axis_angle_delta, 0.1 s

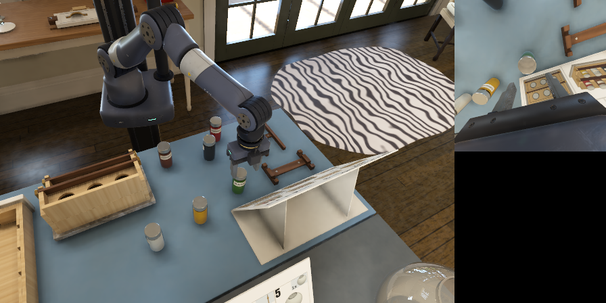R 566 361 146, 0 1 -100, -21 98 1, 64. Base. Camera 1051 166 820, -63 18 -75, 21 98 5

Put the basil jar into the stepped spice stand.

position: -0.4 -0.1 -0.2; rotation: -0.02 0.02 -1.00 2.5
base: 0.0 0.0 0.0
